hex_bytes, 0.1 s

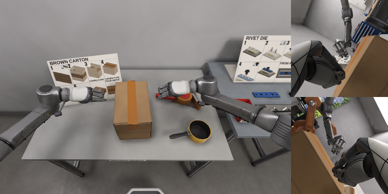R 82 583 468, -67 70 27, -74 -58 -34, 0, tips 19 53 131, 25 59 137, 6 45 130, -11 55 131. L -222 583 441, 61 70 38, -79 58 21, 0, tips 19 -55 131, 20 -63 137, 6 -47 131, -11 -55 131. Base. Head 0 52. Camera 1589, 0 79 62, 100 0 0

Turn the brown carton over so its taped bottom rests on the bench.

8317B4860800800800FE88037F47FC80080080080080080080080080083684685C800800800FFF8017D67E47F881B7F3800800800800800800800800800800800
